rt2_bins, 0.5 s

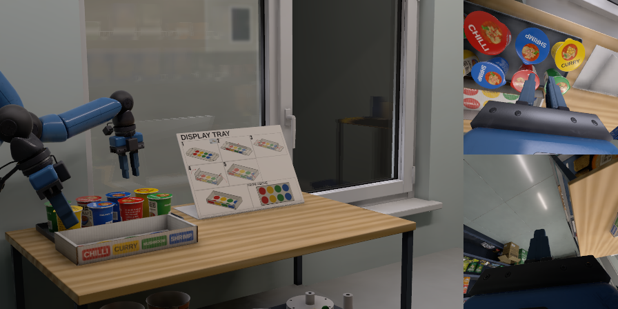R 346 -263 1022, 44 0 -90, 0 100 0, 0. L 567 438 983, 9 4 -99, 93 34 10, 24. Base. Camera 291 -1611 1357, 28 95 -16, 96 -29 -2

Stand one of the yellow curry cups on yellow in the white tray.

0 128 128 128 128 128 128 255 149 151 116 125 121 189 16 128 128 128
